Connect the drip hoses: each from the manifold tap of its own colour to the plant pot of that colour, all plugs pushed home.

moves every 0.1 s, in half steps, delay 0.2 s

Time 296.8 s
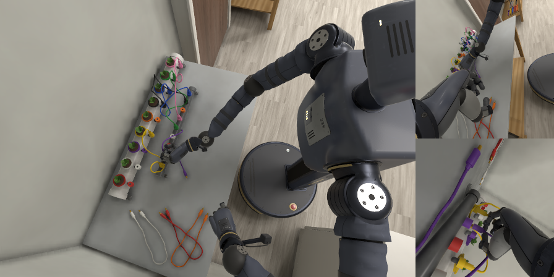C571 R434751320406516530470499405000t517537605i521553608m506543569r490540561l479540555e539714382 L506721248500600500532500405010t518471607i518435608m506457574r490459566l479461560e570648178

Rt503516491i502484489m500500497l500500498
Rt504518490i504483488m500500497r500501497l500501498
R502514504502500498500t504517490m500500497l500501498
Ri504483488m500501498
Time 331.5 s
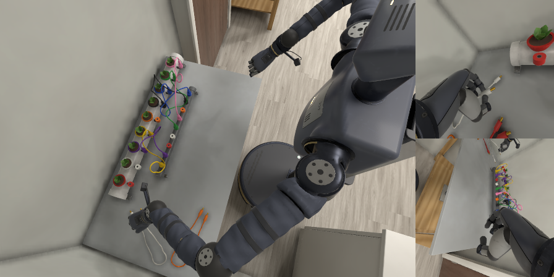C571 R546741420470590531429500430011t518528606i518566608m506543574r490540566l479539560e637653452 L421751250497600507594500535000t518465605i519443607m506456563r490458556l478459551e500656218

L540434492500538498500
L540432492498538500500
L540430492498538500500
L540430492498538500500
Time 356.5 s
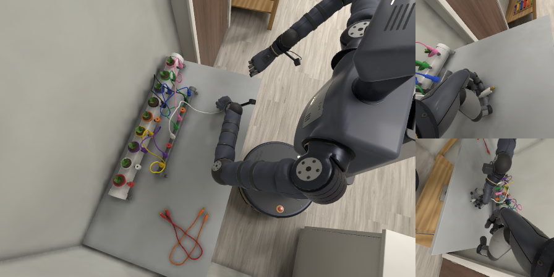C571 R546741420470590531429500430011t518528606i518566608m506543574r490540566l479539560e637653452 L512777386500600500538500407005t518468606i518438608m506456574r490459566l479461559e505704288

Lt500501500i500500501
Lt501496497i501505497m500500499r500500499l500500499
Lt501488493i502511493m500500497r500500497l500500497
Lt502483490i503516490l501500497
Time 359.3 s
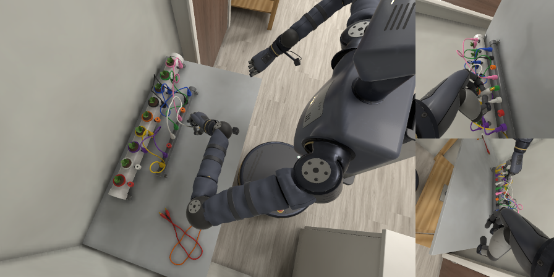C571 R546741420470590531429500430011t518528606i518566608m506543574r490540566l479539560e637653452 L467736341433573487520500402001t518465605i519443607m507455562r490458556l478458551e488672247

L427472433495506530500e520476437
L425476433497506530500e524480441
L423482433495508532500e526484445
L421488435495508532500e524490455
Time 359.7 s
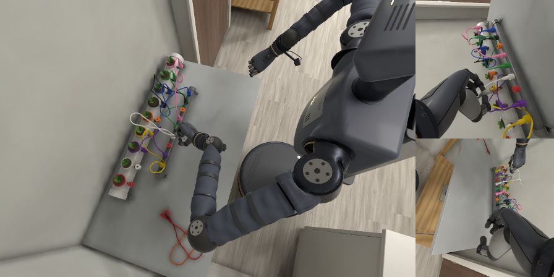C571 R546741420470590531429500430011t518528606i518566608m506543574r490540566l479539560e637653452 L452729326418556488515500401001t518465605i519443607m507455562r490458556l478458551e492667233

L418496437497508532500
L416506441497508532500
L416518443497508530500
L422540455499506526500
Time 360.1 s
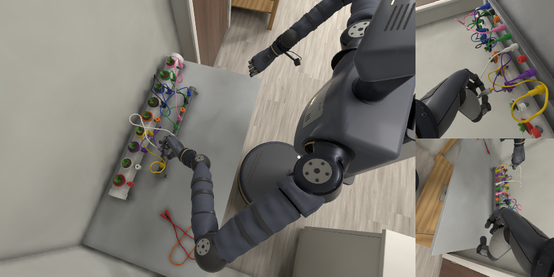C571 R546741420470590531429500430011t518528606i518566608m506543574r490540566l479539560e637653452 L434726313407535492509500400000t518465605i519443607m507455562r490458556l478458551e497667225

L431560471499506522500e493540532
L435556486
L436538496
L442520498
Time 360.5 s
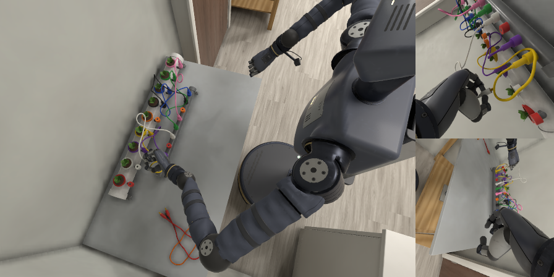C571 R546741420470590531429500430011t518528606i518566608m506543574r490540566l479539560e637653452 L418735304402518496504499400000t517465605i519443607m507455562r490458556l478458551e497674230

L454510498
L466502497t503482490i504517490r500499499
L476500499
L486502501
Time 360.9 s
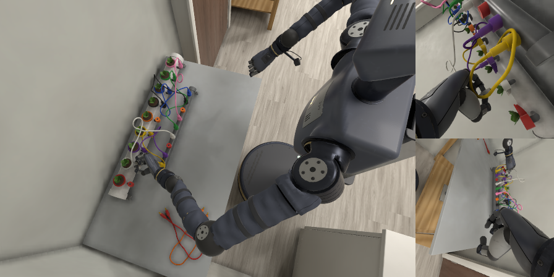C571 R546741420470590531429500430011t518528606i518566608m506543574r490540566l479539560e637653452 L406740304402518496504500400000t517465605i519443607m507455562r490458556l478458551e494677236

L496506502500500502500
hold
hold
hold
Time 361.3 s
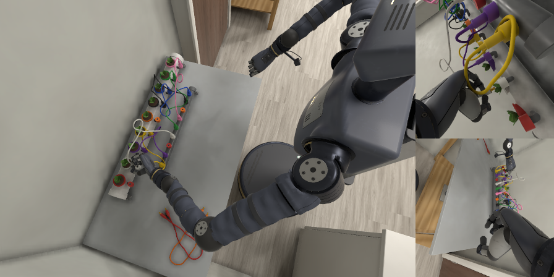C571 R546741420470590531429500430011t518528606i518566608m506543574r490540566l479539560e637653452 L403740304402517496504500400000t518465605i519443607m507455562r490457556l478458551e494678238

L498510502
L498518504
L498520504
L500514502
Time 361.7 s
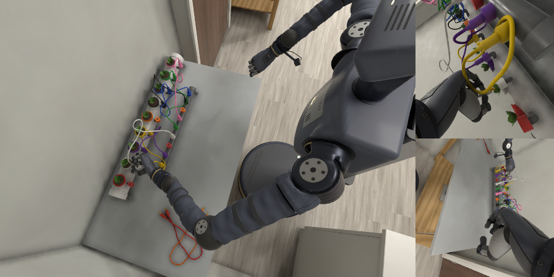C571 R546741420470590531429500430011t518528606i518566608m506543574r490540566l479539560e637653452 L403742304402517496504500400000t518465605i519443607m507455562r490457556l478458551e494679239

L504508500
L506506500
L506506498
L504506496
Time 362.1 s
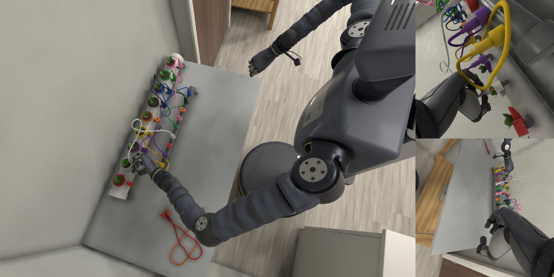C571 R546741420470590531429500430011t518528606i518566608m506543574r490540566l479539560e637653452 L403743304402517496504500400000t517465605i518443607m507455562r490457556l478458551e494680240

L504508496
L506508498
L508510498
L506510494
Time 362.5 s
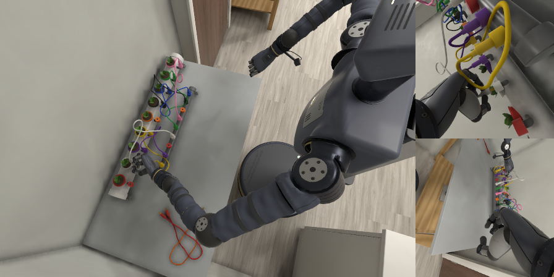C571 R546741420470590531429500430011t518528606i518566608m506543574r490540566l479539560e637653452 L404743304402517496504500400000t517464605i518443607m507455562r490457556l478458551e494680240

L504512494i504518489
L502514496
hold
L504514496
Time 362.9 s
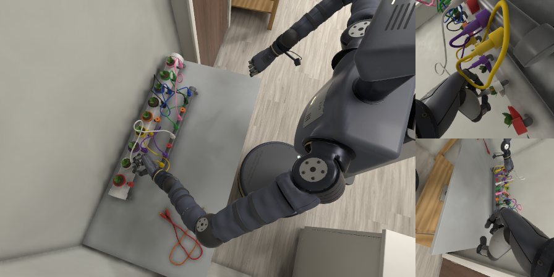C571 R546741420470590531429500430011t518528606i518566608m506543574r490540566l479539560e637653452 L404743304401517496504500400000t517464605i518443608m507455562r490457556l478458551e494680240

hold
hold
hold
L504506496
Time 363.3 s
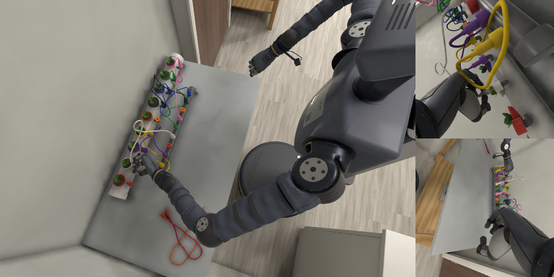C571 R546741420470590531429500430011t518528606i518566608m506543574r490540566l479539560e637653452 L404744304401517496504501400000t517464605i518443608m507455562r490457556l478458551e494680240

L504496498
L500492500
L494488504
L496490504
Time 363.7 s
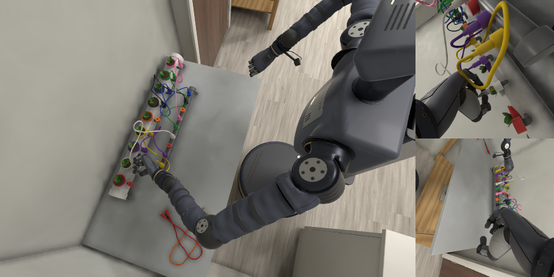C571 R546741420470590531429500430011t518528606i518566608m506543574r490540566l479539560e637653452 L404743303402518496504500400000t518464606i518443608m507455562r490457556l478458551e494679239

hold
L500496500
hold
hold
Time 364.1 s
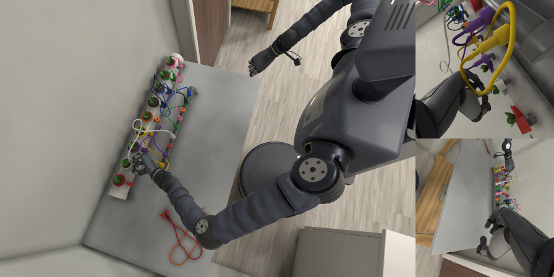C571 R546741420470590531429500430011t518528606i518566608m506543574r490540566l479539560e637653452 L404742304402517496504500400000t518464606i518443608m507455562r490457556l478458551e494679239

hold
hold
L498504502
L494508502
L496510502
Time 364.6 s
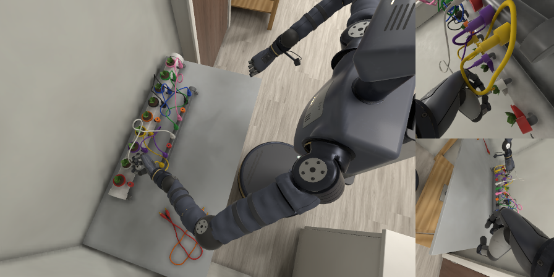C571 R546741420470590531429500430011t518528606i518566608m506543574r490540566l479539560e637653452 L403741304402517496504500400000t518464606i518443608m507455562r490457556l478458551e494679239

L498510500
L502508500
L504504500
L504504498
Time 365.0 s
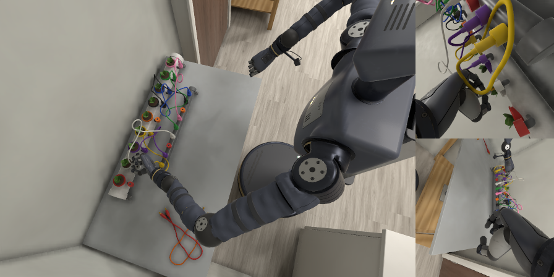C571 R546741420470590531429500430011t518528606i518566608m506543574r490540566l479539560e637653452 L403743304402517496504500400000t517464606i518443608m507455562r490457556l478458551e494680240

L504506496
hold
L506506498
L506508496
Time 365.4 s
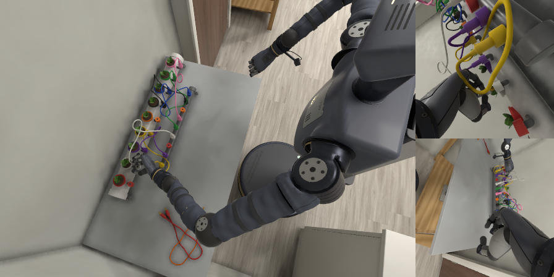C571 R546741420470590531429500430011t518528606i518566608m506543574r490540566l479539560e637653452 L403743304402517496504500400000t517464606i518443608m507455562r490457556l478458551e494680240

L504510494
hold
L502512498
L502514498
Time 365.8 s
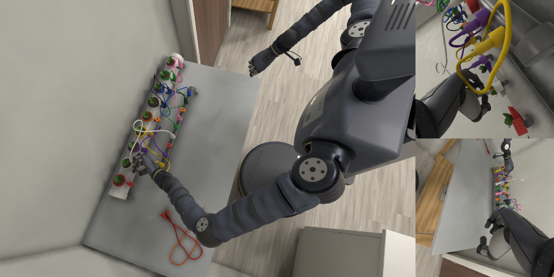C571 R546741420470590531429500430011t518528606i518566608m506543574r490540566l479539560e637653452 L404743304401517496504500400000t517464605i518443608m507455562r490457556l478458551e494680240

hold
hold
hold
L502504496e498492498
